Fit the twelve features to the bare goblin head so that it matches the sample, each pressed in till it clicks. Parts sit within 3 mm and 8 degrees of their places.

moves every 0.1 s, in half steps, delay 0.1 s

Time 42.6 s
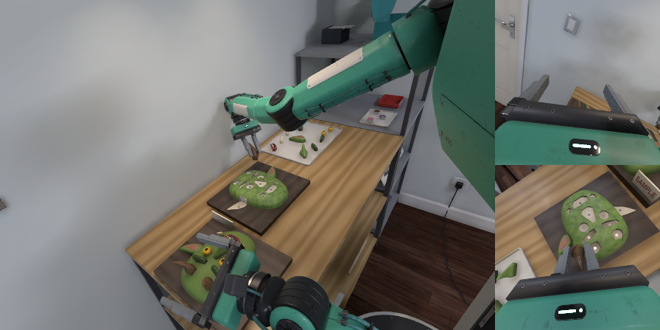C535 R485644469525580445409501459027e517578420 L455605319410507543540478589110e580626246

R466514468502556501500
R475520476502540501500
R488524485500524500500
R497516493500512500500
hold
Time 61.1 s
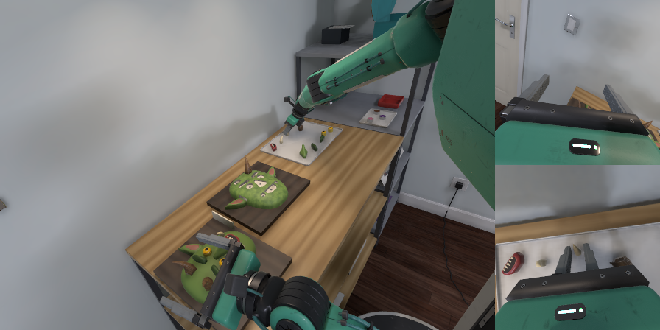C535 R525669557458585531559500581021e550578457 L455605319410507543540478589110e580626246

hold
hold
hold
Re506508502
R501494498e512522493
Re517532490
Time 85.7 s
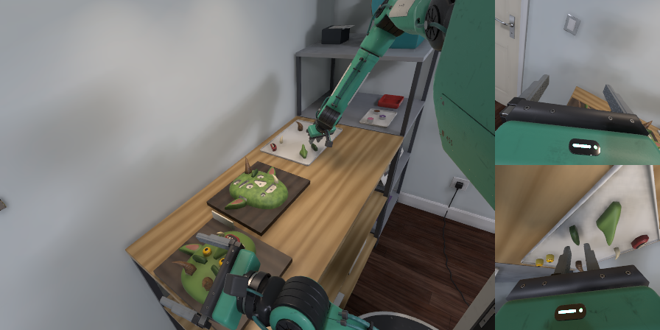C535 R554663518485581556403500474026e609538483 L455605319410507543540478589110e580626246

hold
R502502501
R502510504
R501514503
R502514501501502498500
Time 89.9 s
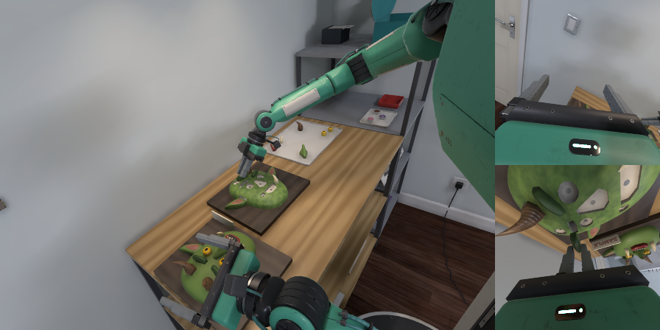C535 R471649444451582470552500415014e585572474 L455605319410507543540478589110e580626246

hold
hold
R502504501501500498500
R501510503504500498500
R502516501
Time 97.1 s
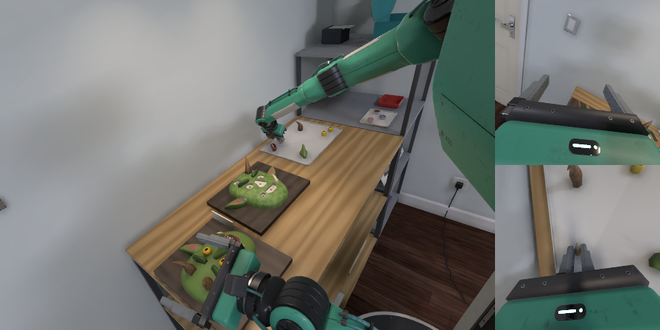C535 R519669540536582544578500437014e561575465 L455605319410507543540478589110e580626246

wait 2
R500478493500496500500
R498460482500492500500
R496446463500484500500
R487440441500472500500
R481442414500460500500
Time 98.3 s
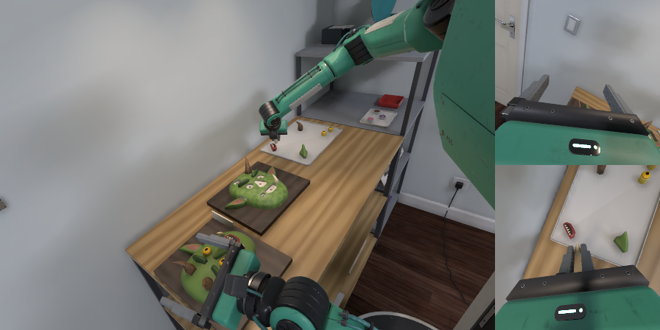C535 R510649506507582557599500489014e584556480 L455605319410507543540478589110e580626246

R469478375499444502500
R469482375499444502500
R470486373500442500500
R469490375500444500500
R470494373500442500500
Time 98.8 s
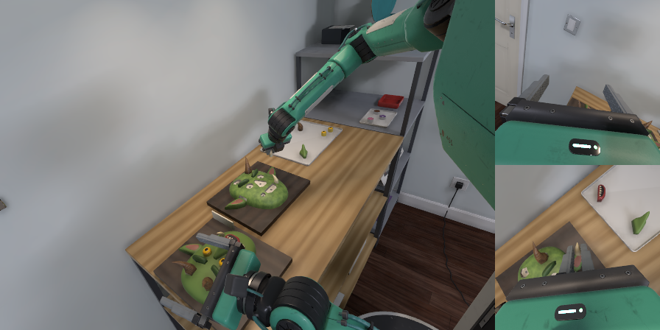C535 R501645473477582552591499542014e586555480 L455605319410507543540478589110e580626246

R472498374502444501500
R473504376499446502500e472524488
R474510381499448502500
R477516398500456500500
R484524417500464500500
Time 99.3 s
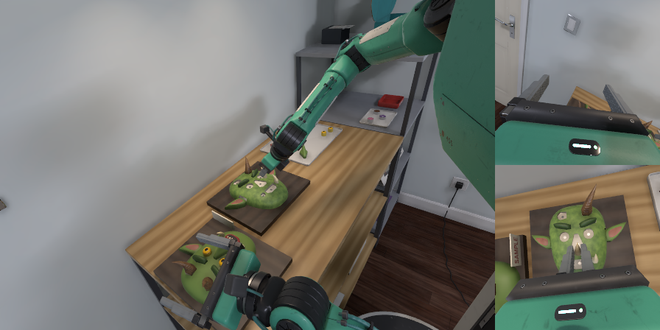C535 R492647439454582534559499581014e580562477 L455605319410507543540478589110e580626246

R490526447499476502500
R497524472499488502500
R502516487
hold
hold
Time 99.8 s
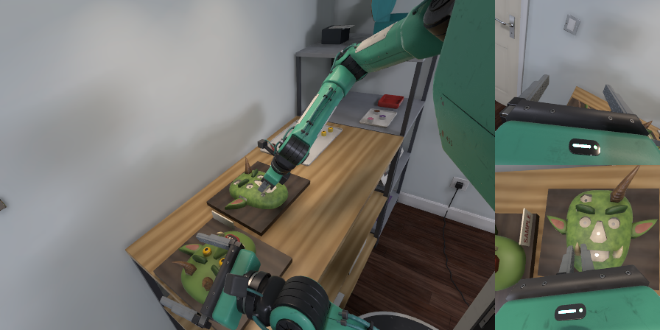C535 R490653429449582527546499589014e576568474 L455605319410507543540478589110e580626247

hold
R498500499501500498500
R496504502
R497508501
R501508498
R502508497
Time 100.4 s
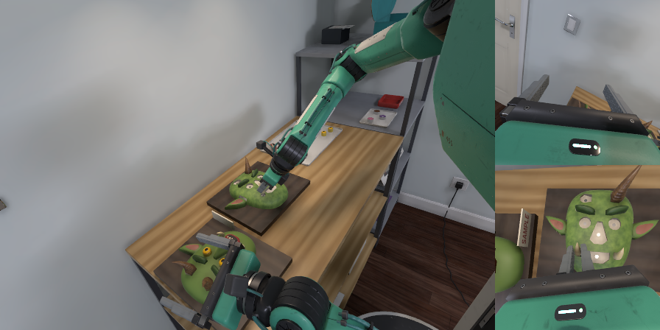C535 R489654430450582527546499589014e576569473 L455605319410507543540478589110e580626246

R501510498
R501510498
R503512499
hold
hold
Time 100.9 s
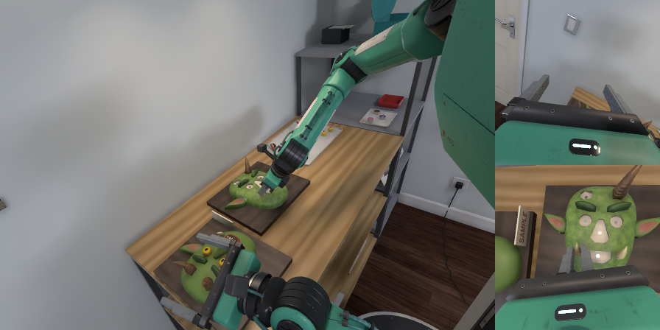C535 R490657430450582527546498589014e575570473 L455605319410507543540478589110e580626246

R501500498
hold
R501502498
R501506498
R501512498
R501514498
R500516500
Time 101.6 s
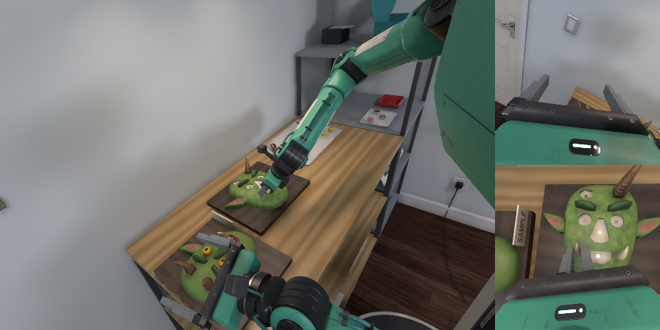C535 R490658430450582527546499589014e575571472 L455605319410507543540478589110e580626247

R500518500
R500516500
R500510500
R500502500
R500496500
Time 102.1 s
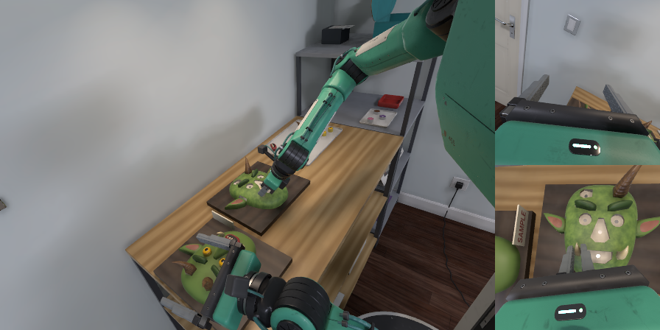C535 R490658430449582527545499589014e575571472 L455605319410507543540478589110e580626247

R500492500
hold
hold
R500492500502500501510
R500492500502500501507
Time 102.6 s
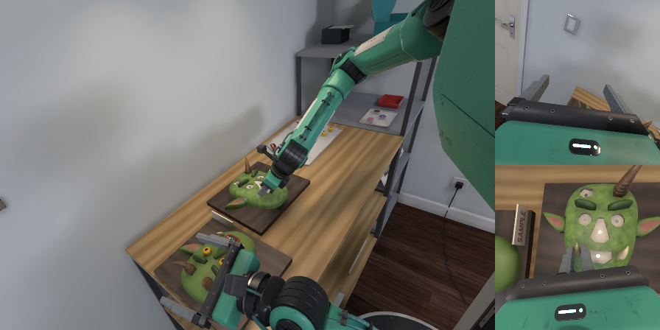C535 R490658430450583526545499589014e575570473 L455605319410507543540478589110e580626246

hold
hold
R501486498
R501468498
R511452512500504500500
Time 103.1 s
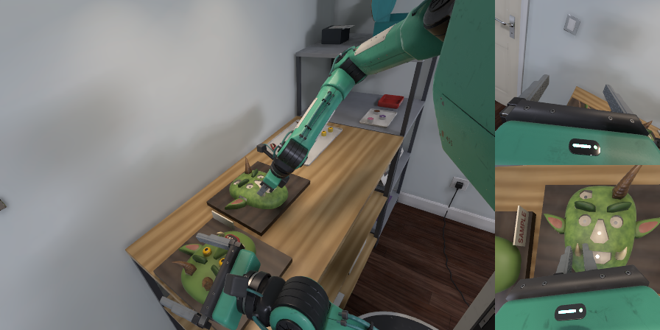C535 R489656430450582527545499589021e576570473 L455605319410507543540478589110e580626246

R530442537502510501500
R549448567502518501500
R564462587500522500500
R571474599500526500500
R575484604502526501500
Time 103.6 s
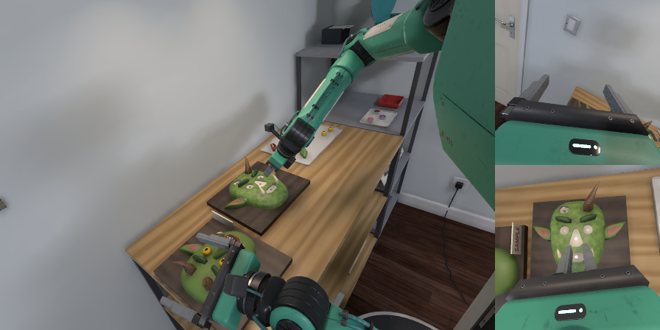C535 R499644444453582533556499583021e586557480 L455605319410507543540478589110e580626246

R574492601502526501514
R574496601500526500500
R576498602500526500500
R576500602502528501500
R577504603502528501500
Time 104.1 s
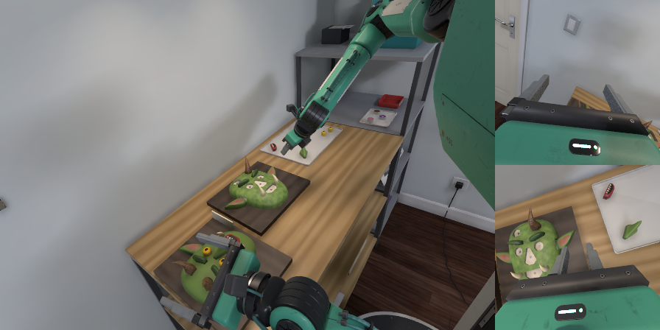C535 R519641472462582544575499567035e602538484 L455605319410507543540478589110e580626246

R577508600502526501500
R575508599503526499500
R576510602501526498500
R574512601500526500500
R577514600502526501500
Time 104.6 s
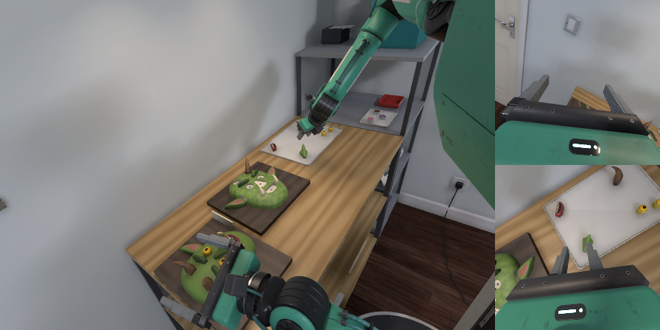C535 R540644501474581553589499545035e610526484 L455605319410507543540478589110e580626246

R578516599503526499500
R576516598503526499500
R576520598502526501500
R576522595500526500500
R573526595501526498500
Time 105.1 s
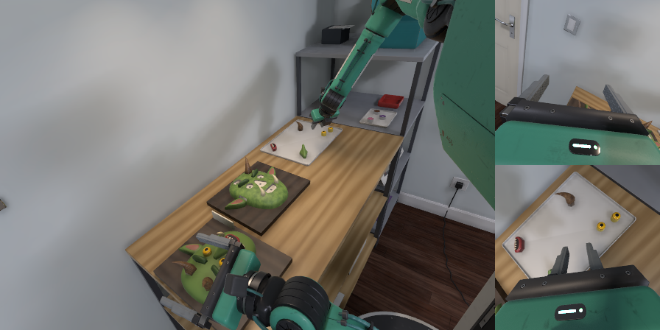C535 R561649529487580559598500522035e611524484 L455605319410507543540478589110e580626246

R573530593503526499500
R563532579503522499500
R554534566501518498500
R539532546500512500500
R522528525502508501500
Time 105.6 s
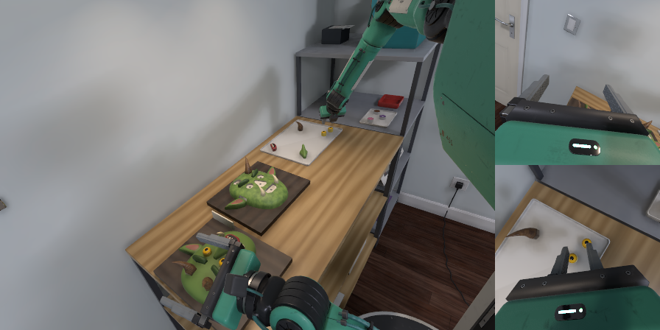C535 R579658554500579561600499500035e608534484 L455605319410507543540478589110e580626246

R512520508
R507508500
hold
hold
R499498497
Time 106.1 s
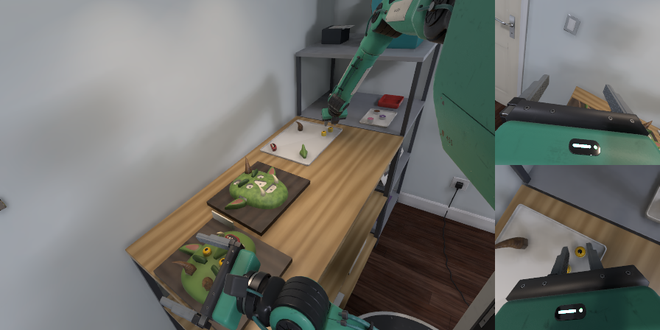C535 R582662557502579561600500497035e606539484 L455605319410507543540478589110e580626246

R501502498
R504512501
R507518500502502501500e487522498
R506522499
R501518498
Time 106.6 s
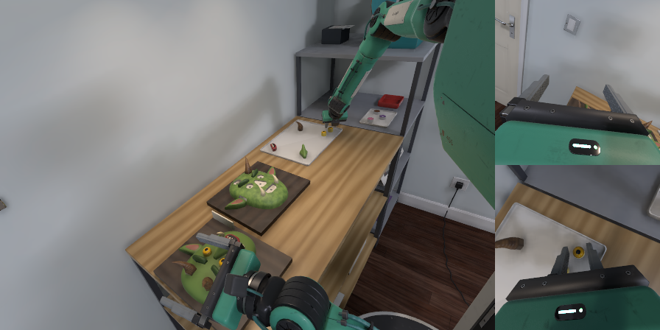C535 R583666558502579562600500496035e605542483 L455605319410507543540478589110e580626246

R504512498
R501504498
R501500498
R502500497
R502498497500500500465
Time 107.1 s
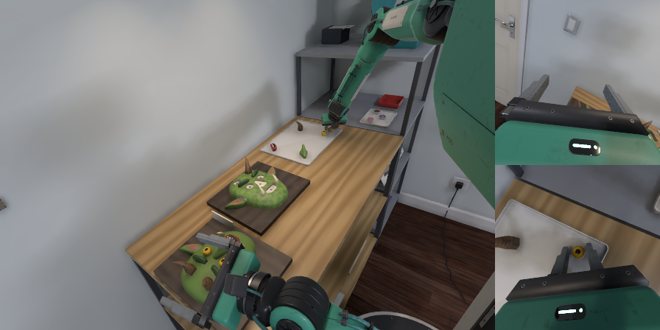C535 R583669558502579562600500496035e603545483 L455605319410507543540478589110e580626246

hold
hold
R501498498
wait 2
R501478496
R494460491500498500500
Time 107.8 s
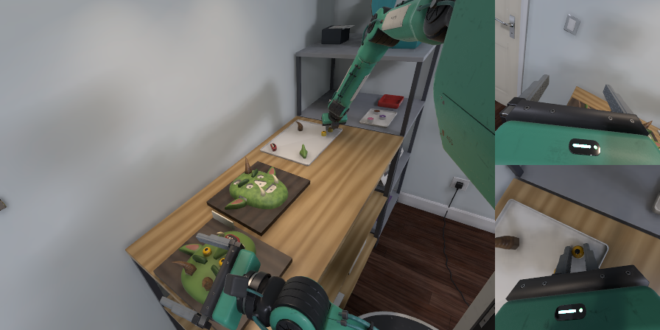C535 R583669558502579562600500496024e603546483 L455605319410507543540478589110e580626246

R478444475500492500500
R459440453500484500500
R441442434500478500500
R428452420500474500500
R421460413500472500500
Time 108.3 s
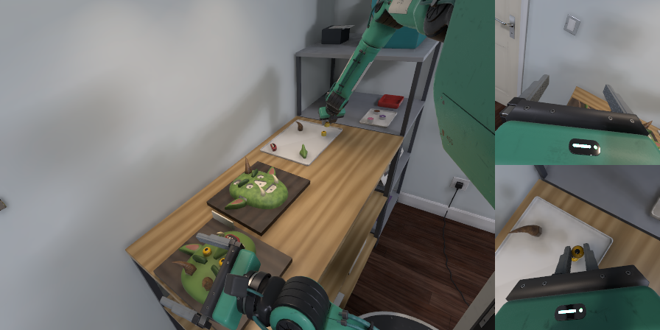C535 R574656549496579562600500507024e608531484 L455605319410507543540478589110e580626246

R418466411500470500500
R418472411500470500500
R419476409500470500500
R417480408500470500500
R417482408500470500500
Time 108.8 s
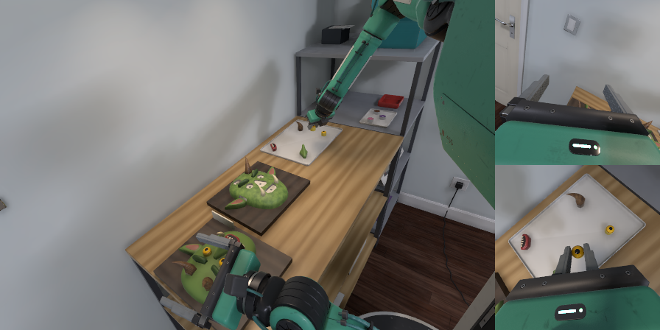C535 R551647524480579558594499534024e610525484 L455605319410507543540478589110e580626246

R416484407499470502500
R419488406499470502500
R419490406500470500500
R417492405500470500500
R417494405500470500500
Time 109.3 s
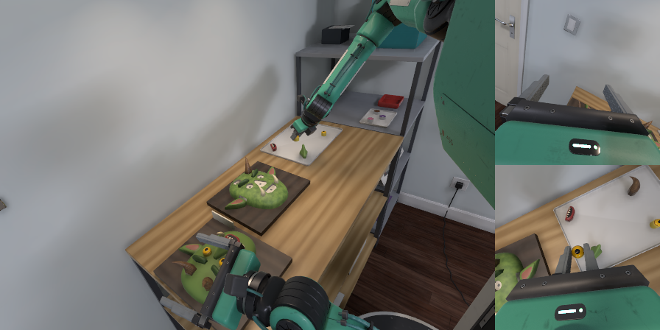C535 R528644499465579550581498559024e607531484 L455605319410507543540478589110e580626246

R416496402499470502500
R420500405499470502500
R419502406500470500500e451552494
R423508407500470500500e446554490
R426512413499472502500e450552488
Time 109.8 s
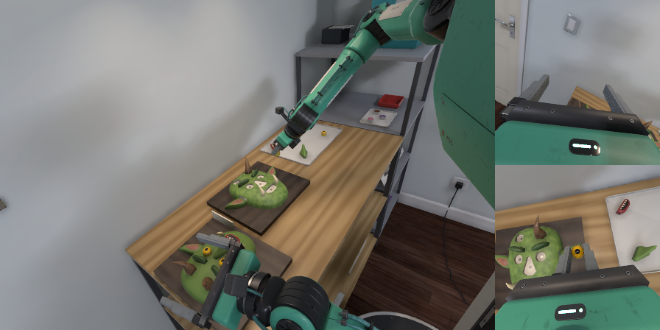C535 R505645473453580538561498580024e597545483 L455605319410507543540478589110e580626246

R440520425499478502500e450548485
R454522443500482500500e455542484
R471524461500488500500
R486522478500494500500
R497512491
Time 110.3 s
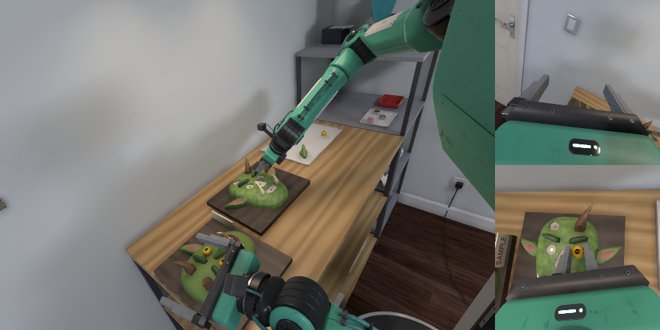C535 R489651456447580528544498590024e585557480 L455605319410507543540478589110e580626246

hold
hold
hold
R502500501501500503500
R502502504
R501504503
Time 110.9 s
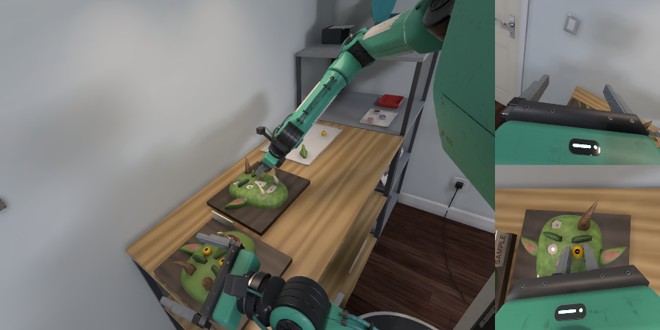C535 R488653455446580527543498590024e584559479 L455605319410507543540478589110e580626246

R501504498
R502506497
R502508497
R502508497
R501506498
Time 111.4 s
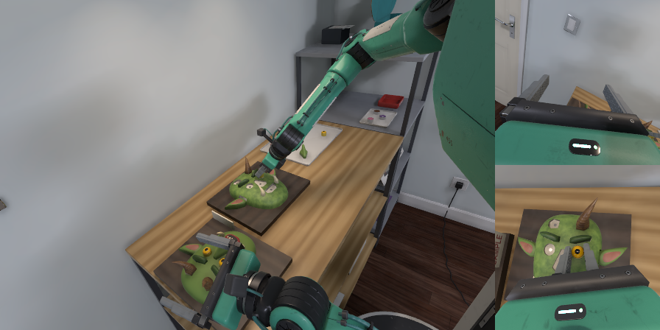C535 R488655456446579527543498590024e584560479 L455605319410507543540478589110e580626246

R501504498
hold
hold
hold
R501498498500500500510
R501498498500500500507
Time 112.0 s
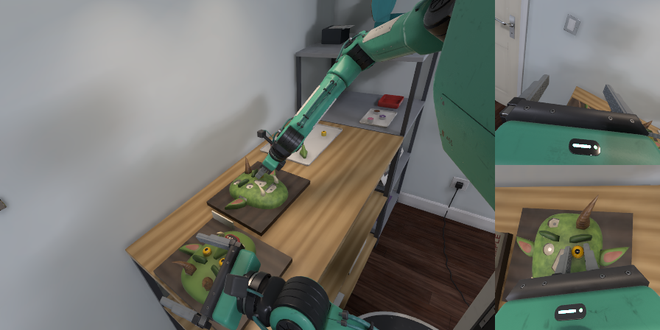C535 R488657455445579527543498590024e584561478 L455605319410507543540478589110e580626246

hold
R501494498
R501492498
hold
R502496497
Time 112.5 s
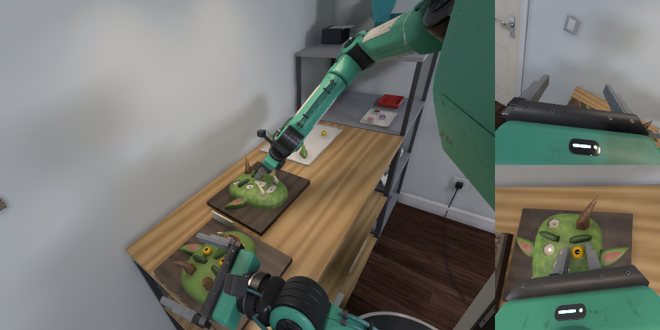C535 R488656456445579527543499590031e584560478 L455605319410507543540478589110e580626246

R502496497499500502469
R501498498
R501498498
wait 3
R501502498
R501504498
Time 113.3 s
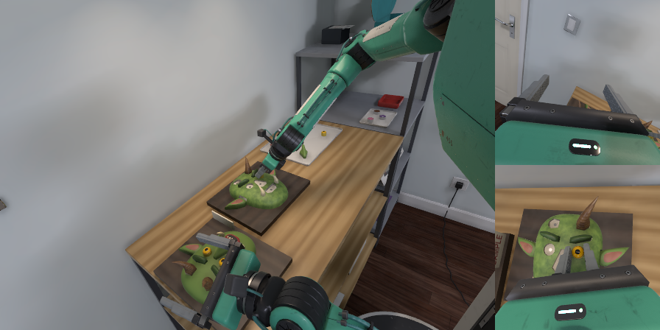C535 R488656456445579527543499590024e584560479 L455605319410507543540478589110e580626246

hold
hold
R501508498
R501512498
R501516498
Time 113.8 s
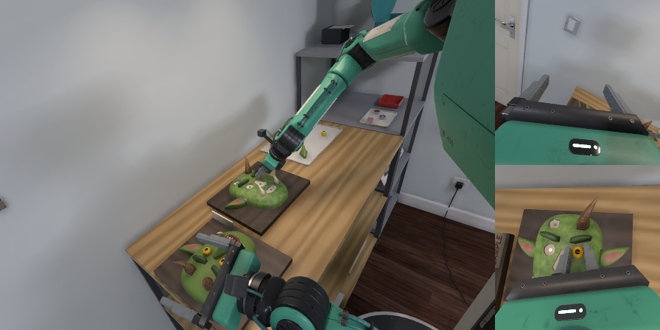C535 R488656456445579527543499590024e584560478 L455605319410507543540478589110e580626247

R501520498
R501518498499500497500
R501516498
R501510498
R501502498
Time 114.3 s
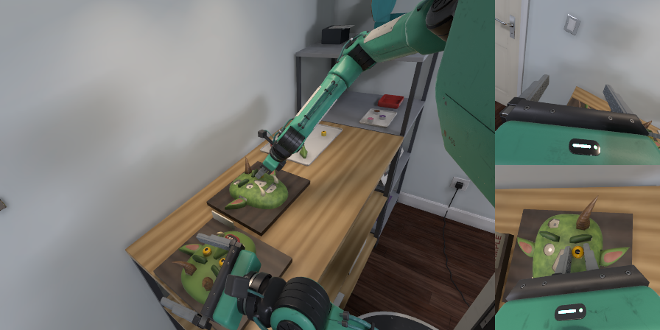C535 R488656455444578528543499590024e584561478 L455605319410507543540478589110e580626247

R501498498
R501494498
R501492498
hold
hold
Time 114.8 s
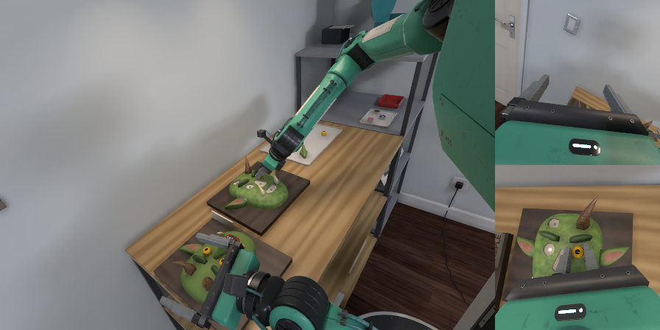C535 R488656455445579527543499590024e584560478 L455605319410507543540478589110e580626246

R501492498500500500510
R501492498500500500507
hold
hold
R504492501
R508474506500502500500
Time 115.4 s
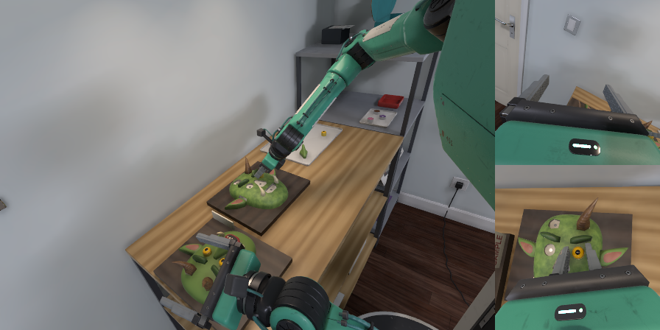C535 R488656456445579527543499590031e584560479 L455605319410507543540478589110e580626246

R523460520502506501500
R540454541502512501500
R557460563500518500500
R572470580500522500500
R579480587500524500504
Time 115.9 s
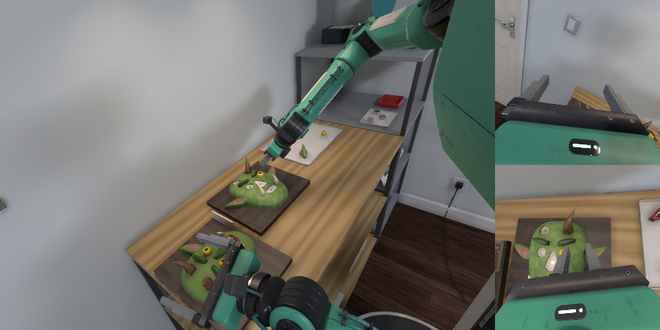C535 R496646465448579532551499586031e592550482 L455605319410507543540478589110e580626246

R580488588500524500500
R580494588500524500500
R582500589500526500500
R584502590500526500500
R584504590500526500500
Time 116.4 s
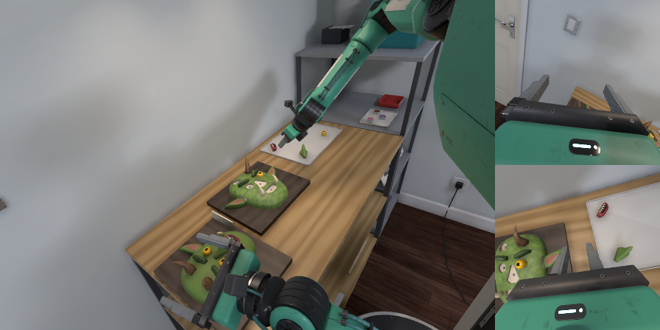C535 R518644490456579543570499572035e605535484 L455605319410507543540478589110e580626246

R580508588500524500500
R582512589500524500500
R581514587500526500500
R583518588500526500500
R582520589500526500500
